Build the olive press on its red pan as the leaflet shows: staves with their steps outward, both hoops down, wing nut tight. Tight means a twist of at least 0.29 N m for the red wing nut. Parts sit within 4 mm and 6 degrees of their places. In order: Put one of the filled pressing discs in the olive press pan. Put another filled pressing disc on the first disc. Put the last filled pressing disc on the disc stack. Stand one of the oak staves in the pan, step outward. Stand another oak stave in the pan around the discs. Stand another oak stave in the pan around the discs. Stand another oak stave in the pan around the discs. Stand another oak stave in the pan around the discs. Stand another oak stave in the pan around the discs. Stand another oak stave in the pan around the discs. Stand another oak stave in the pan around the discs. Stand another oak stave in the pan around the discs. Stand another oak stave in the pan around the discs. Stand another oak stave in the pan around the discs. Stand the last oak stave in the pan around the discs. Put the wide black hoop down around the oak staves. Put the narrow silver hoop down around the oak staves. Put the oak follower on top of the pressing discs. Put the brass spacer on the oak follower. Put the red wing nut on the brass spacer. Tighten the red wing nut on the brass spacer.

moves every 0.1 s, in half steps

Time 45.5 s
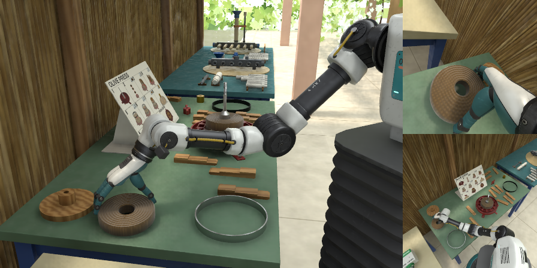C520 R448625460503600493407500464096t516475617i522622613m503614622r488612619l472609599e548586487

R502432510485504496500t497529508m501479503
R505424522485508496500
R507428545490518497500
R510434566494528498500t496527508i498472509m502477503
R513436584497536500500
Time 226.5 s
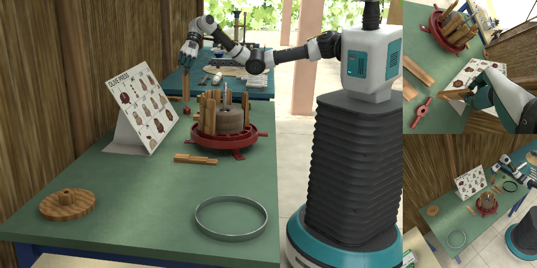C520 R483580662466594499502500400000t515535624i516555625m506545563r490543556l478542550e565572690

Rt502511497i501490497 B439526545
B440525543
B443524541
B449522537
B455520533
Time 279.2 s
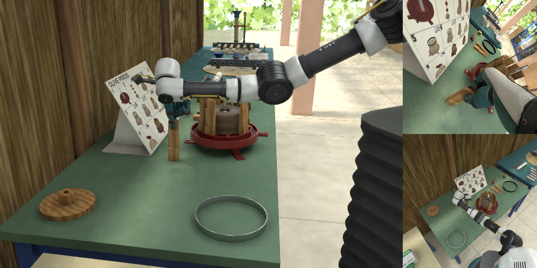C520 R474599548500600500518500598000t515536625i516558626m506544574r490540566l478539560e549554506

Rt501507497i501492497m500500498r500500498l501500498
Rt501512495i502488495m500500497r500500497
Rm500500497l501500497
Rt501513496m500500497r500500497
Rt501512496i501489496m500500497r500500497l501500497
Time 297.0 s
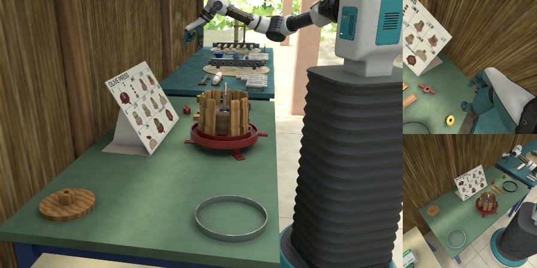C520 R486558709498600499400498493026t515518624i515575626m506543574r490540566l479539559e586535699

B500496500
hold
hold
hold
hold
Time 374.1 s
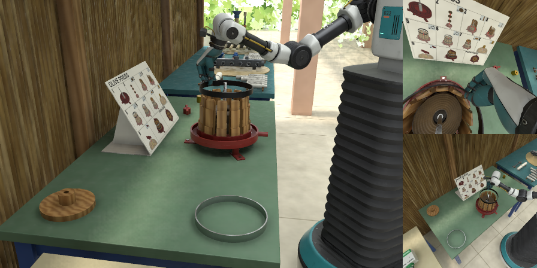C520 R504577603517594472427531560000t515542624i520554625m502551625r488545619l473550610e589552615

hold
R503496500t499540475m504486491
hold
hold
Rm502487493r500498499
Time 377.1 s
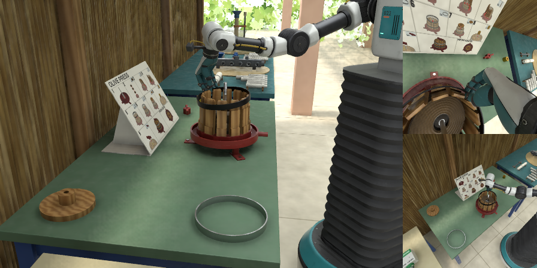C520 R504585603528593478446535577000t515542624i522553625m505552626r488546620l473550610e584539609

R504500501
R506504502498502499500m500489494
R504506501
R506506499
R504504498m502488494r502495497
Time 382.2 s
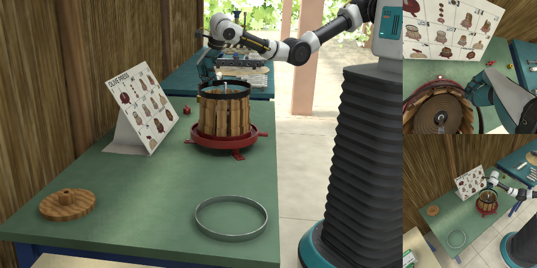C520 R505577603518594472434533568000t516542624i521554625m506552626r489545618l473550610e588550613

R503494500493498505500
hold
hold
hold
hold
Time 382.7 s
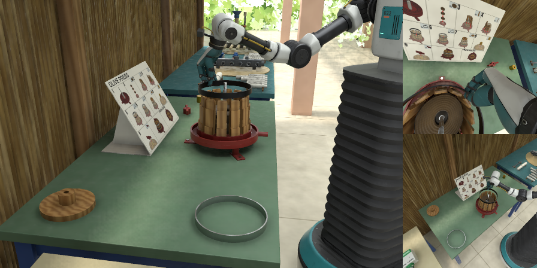C520 R504577603516594470433533566000t516542624i521553625m506552626r489545618l473550610e589551614

hold
hold
Rt503540476m499488494r500499499
hold
hold
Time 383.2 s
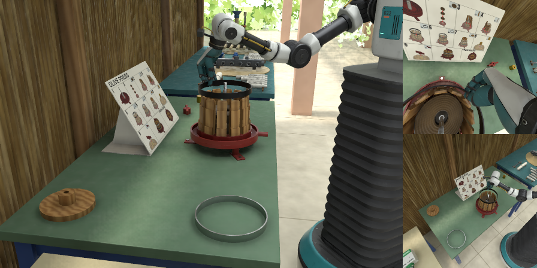C520 R504577603516594470433533566000t516542624i521554625m505552626r489545618l473550610e589551614

R503502500496498502500
R504512498495494506500
R506520499494494508500
R506524499492494506500
R503520500492496506500
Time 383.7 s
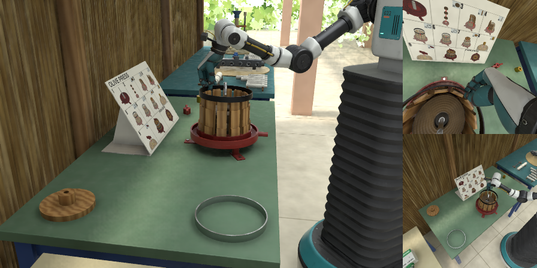C520 R505582603513593467428532562000t516542624i521554625m505552626r489546618l473550610e591556617

R503516500493496505500
R503508500495496503500m500488493r500499500
R503502500
hold
hold
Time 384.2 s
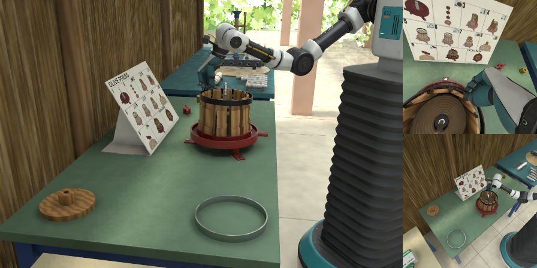C520 R504585603511593465426531560000t515542624i521554625m502551625r488546619l473550610e593559619

hold
R503496497
R503500497
R503504497
R501506498500498500500
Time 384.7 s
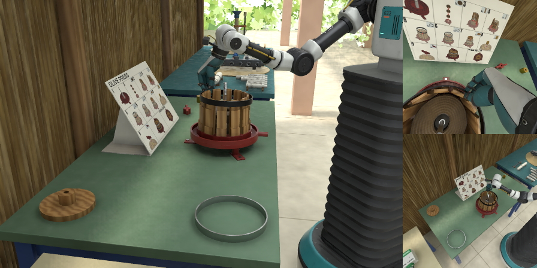C520 R504586603511593465426531560000t515542624i521553625m502551625r488546619l473550610e593560619

R501506498
R501506498
R504506498
R504504498
R503500500498506499500
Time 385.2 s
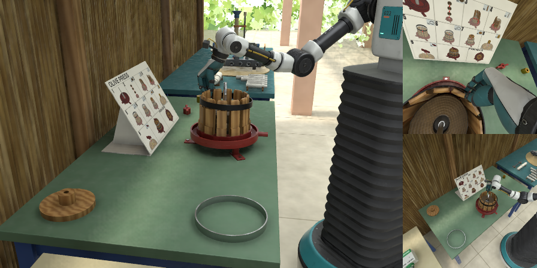C520 R504589602511593465426531560000t515542624i521553625m502551625r488546619l473550610e594560619

R503496500498510499500
R504494501498512499500
R506494499498512499500
hold
R503496500
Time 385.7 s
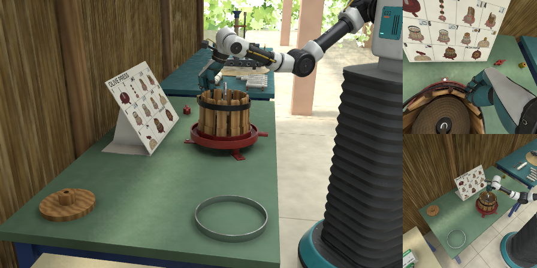C520 R504589602508593464431531566000t515542624i521554625m502551625r488546619l473550610e594560618

R503500500
R503502500
R504502498t503540475i498477487m503488493r500500501
R504502498
R504502498
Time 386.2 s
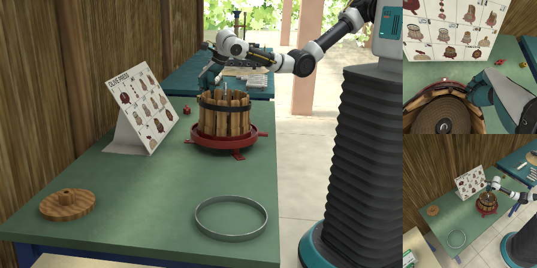C520 R504591602508593464431531566000t515542624i521553624m504552625r488547620l473550610e595561618

R504504498501500496500i498477488m502488494r500498499
R503502497502500494500
R503502497504498493500
Ri498478488m496489494r501497499
hold
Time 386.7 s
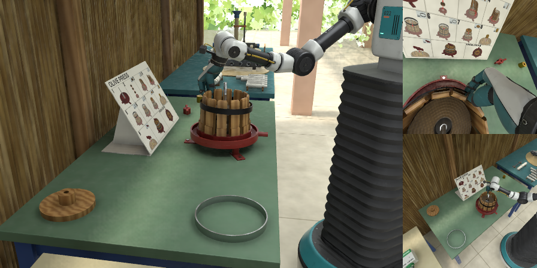C520 R505593602512594467432532566000t515542624i521553624m505552626r488547620l473550610e594559616

hold
Rm501487493r500497498
hold
R502500501501500496500
R500510503504496493500
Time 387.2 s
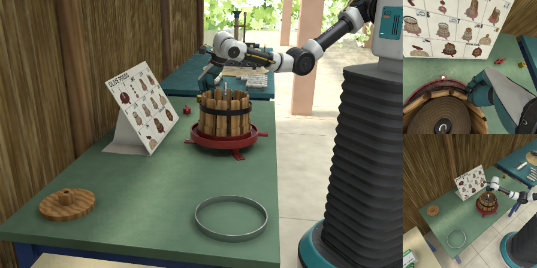C520 R505593602514594468432532566000t515542624i521553624m503552625r488546619l473550610e593559616

R500520503505496491500
R502532501
R503534500
R504532501
R504522501
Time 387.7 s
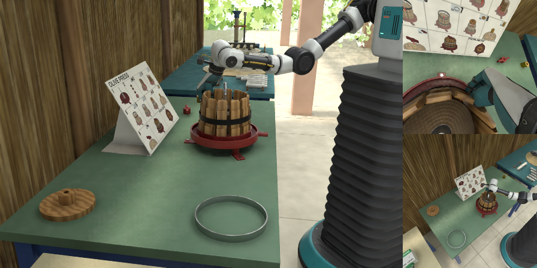C520 R504602603517594470432533566000t515542624i521553624m503551625r488546619l473550610e593558616

R504518498
R504510498
hold
hold
R504498501t503537479i499480490m502489495
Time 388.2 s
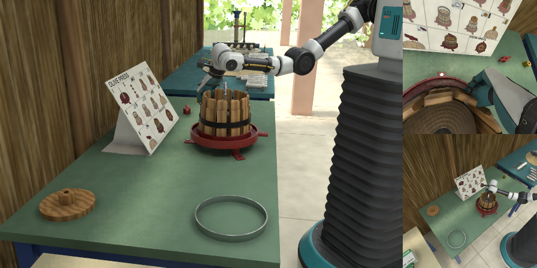C520 R504604603517594470432533566000t515542624i521553624m503551625r488546619l473550610e593558616

R503500503500500500500t501518493i499490496m501495498r500499500
Rt500499500i500501500m500501500r500501500
R500498503t500498500i501503500m499503500r500503500l500503500
Rt500497499i501505500m499505500r500505500l500505500
R502496504t500494499i501508501m500510501r500509501l500512500
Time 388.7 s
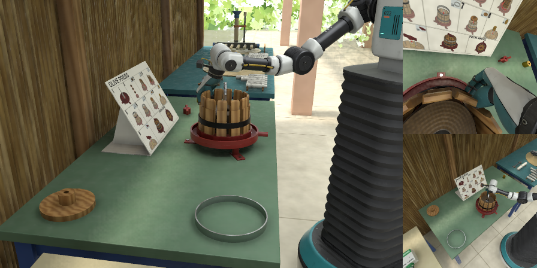C520 R504605603517594470432533566003t515537624i521557624m503555625r488550619l473554609e593558616

R502484504t500493499i500506501r500511502l499509500
R503472503i500501500m501504500r500509502l500506500
R501460506t498495500i500499500l500503500
R498454509
R497442510r500501500
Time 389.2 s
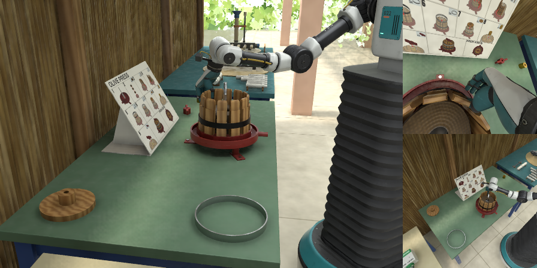C520 R503598605517594470433533566015t515531624i521560625m504560625r488560621l472563610e591556616

R496428507t498499500
R499406504t499500500
R502394501t500498500i500504500m500504500r500504500l500504500
R501396498
R503408497
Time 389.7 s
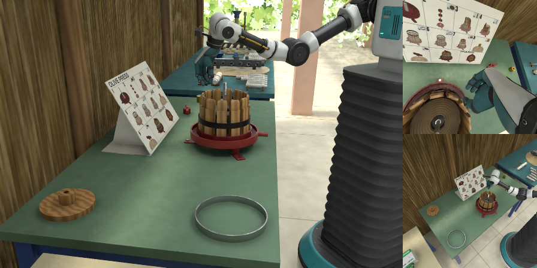C520 R502575606517594470432533566020t515529624i521564625m504564625r488564621l472567610e587549616

R504432498t501500500
R503456500
R503478500
hold
hold
hold
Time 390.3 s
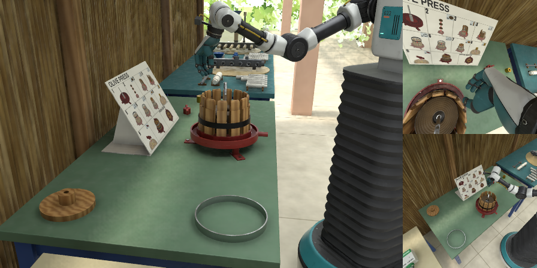C520 R502567606517594470432533566020t515529624i521564625m504564625r488564621l472567610e585545615

B503503502
B508508506
B514513511
B520518515
B526523519
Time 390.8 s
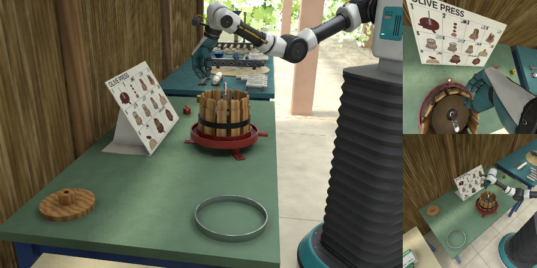C520 R499567591518594471430533563020t515529624i521564625m504564625r488564621l472567610e582545605

B530529523
B534533527
B538536530
B541539532
B543541534
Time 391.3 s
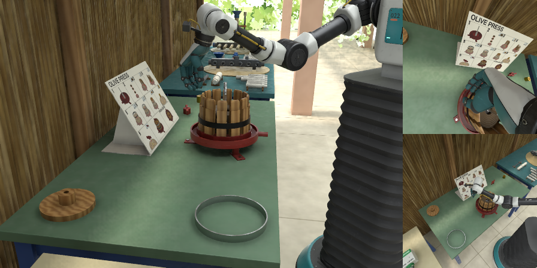C520 R492567545521594473424533555020t515529624i521564625m504564625r488564621l472567610e573545570

B544543535
B546544536
B545543535
B545543535
B543542534
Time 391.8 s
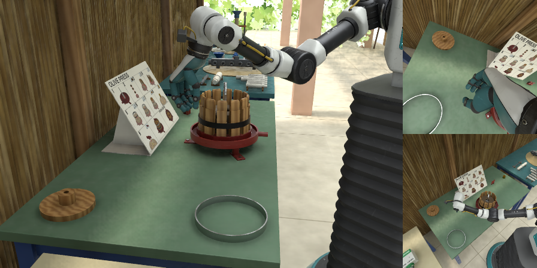C520 R490567488525594476417533545020t515529624i521564625m504564625r488564621l472567610e567545524

B541540532
B538536529
B534532527
B530528524
B525524520
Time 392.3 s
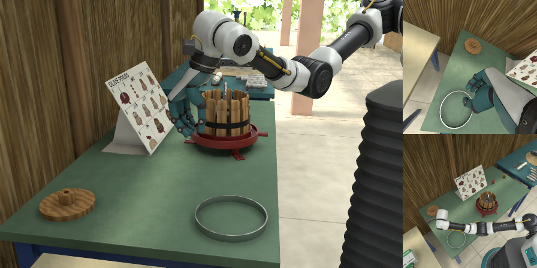C520 R494567444527594479413533536020t515529624i521564625m504564625r488564621l472567610e567545486

B520519515
B515513511
B509508507
hold
hold
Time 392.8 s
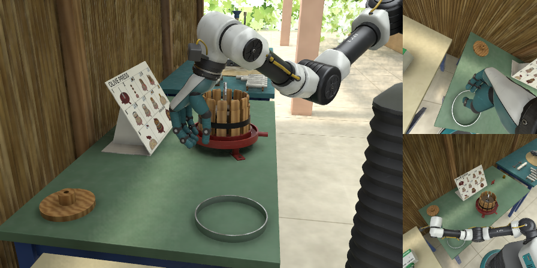C520 R496567431528594480412533533020t515529624i521564625m504564625r488564621l472567610e568545473

R505498504 B500500500
R504510508503498503500
R504526511505496507500
R504546527507492511500
R502562544508490512500
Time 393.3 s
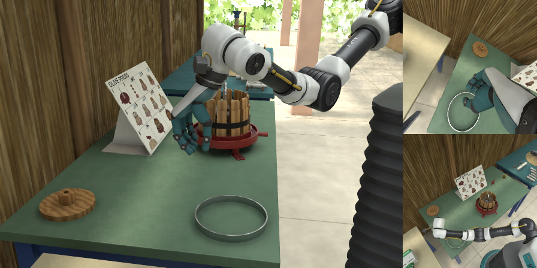C520 R496575436523596484409527531020t515529624i521564625m504564625r488564621l472567610e570551476

R504578558510486516500
R504588564510484519500
R506594565512484520500
R503592562512484520500
R504584558510486519500
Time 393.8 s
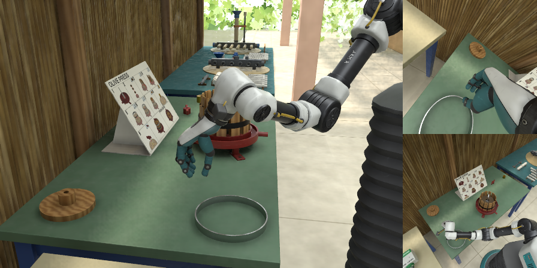C520 R495598452509600496402510520020t515529624i521564625m504564625r488564621l472567610e577570492

R505574551509488518500
R504554539504490514500
R503538528502492510500
R501518514
R503508505502498504500
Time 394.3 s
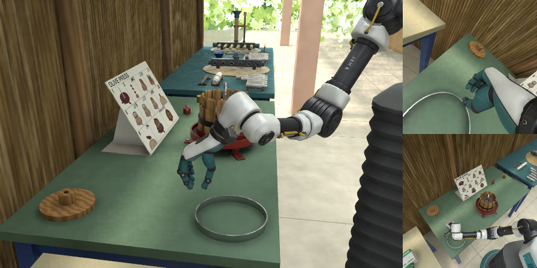C520 R495609460500600499401500513020t515529624i521564625m504564625r488564621l472567610e583578503

R502500501502500501500
hold
hold
hold
R503512500
R501530498
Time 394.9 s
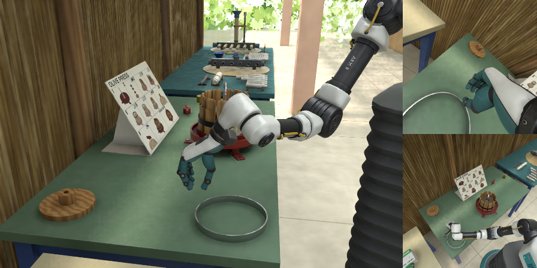C520 R495611460500600500401500513020t515529624i521564625m504564625r488564621l472567610e584579503

R501548498
R500554497499500502500
R500550497
R500538500
R502532501
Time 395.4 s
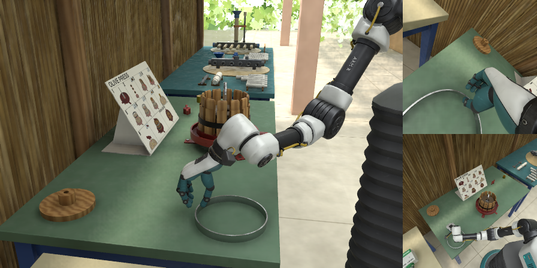C520 R494623459500600500401500513020t515529624i521564625m504564625r488564621l472567610e585579502

R503530500
R503526500
R503518500
R502510501
hold
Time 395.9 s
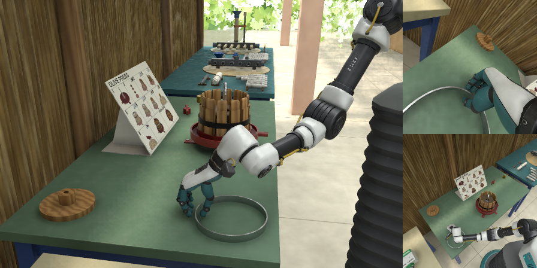C520 R494630459500600500401500513020t515529624i521564625m504564625r488564621l472567610e586580502

R503496500
Rt500504500i500496500m500495500r500496500l500494500
hold
Ri500495500m500495500r500496500l500494500
Rt500503500i500495500m500495500r500496500l500494500
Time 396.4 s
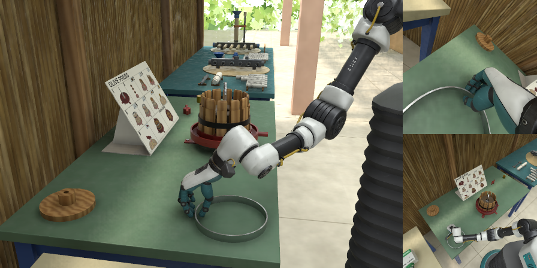C520 R494630459500600500401500513012t515533624i521560625m504560625r488561621l472561610e586580502

Ri500495500m500495500r500496500l500494500
Rt500503501i500495500m500495500r500496500l500494500
Rt499503501i500495500m500495500r500496500l501496500
Rt499504500i500495500m500495500r500496500
Rt500506500i500499500m500499500r500495500
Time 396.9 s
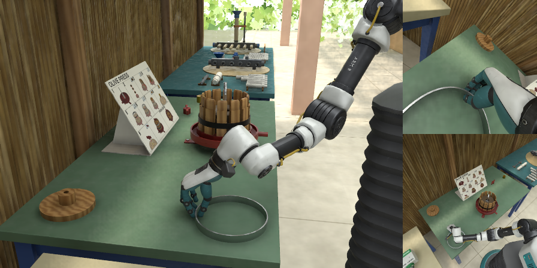C520 R494630459500600500401500513001t515537625i521553626m504553626r488554621l473554610e586580502

Rt500506500
Rt501509497i499494498m501497498r500494500l500496500
Rt503525488i498485494m501492496
R502498501t506538477i498477488m501487493
Rt506541474i499475487m501486493r501494497
